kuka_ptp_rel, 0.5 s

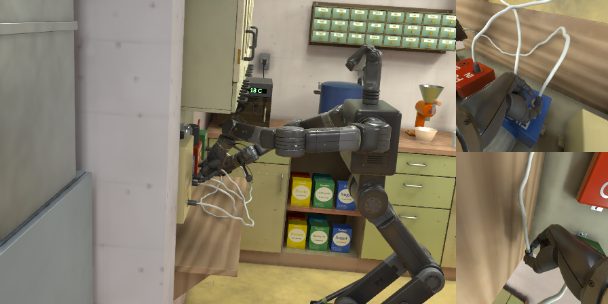R joints 61 41 -83 88 7 -74 23, 585 -338 63, 19 -80 -56, 94 31 -14, 4, tips 18 33 124, 16 59 125, 7 45 63, -10 43 56, -22 41 51. L joints 91 26 -94 80 66 -66 -63, 635 140 192, 69 46 -56, 9 71 70, 16, tips 16 -25 124, 15 -69 125, 6 -43 72, -10 -40 62, -22 -40 55. Torso joints 297. Base. Camera 457 2012 794, 4 -97 -25, -100 -6 6

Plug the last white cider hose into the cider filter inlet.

R: PTP_REL {A1 4.28, A2 3.47, A3 -3.59, A4 10.22, A5 5.13, A6 2.94, A7 -15.71}
R: GRIP(0.0)
R: SET_thumb({thumb_x -1.2, thumb_y 0.2, thumb_z 0.9})
L: PTP_REL {A1 3.51, A2 12.98, A3 -0.91, A4 27.13, A5 -4.58, A6 -6.28, A7 13.46}
L: GRIP(35.2)
L: SET_thumb({thumb_x -0.4, thumb_y 13.6, thumb_z 0.4})
L: SET_index({index_x 0.2, index_y -12.1, index_z 0.1})
L: SET_middle({middle_x 0.3, middle_y 0.5, middle_z 1.1})
L: SET_ring({ring_x 0.1, ring_y -0.3, ring_z 2.7})
L: SET_little({little_x 0.5, little_y 0.4, little_z 2.4})
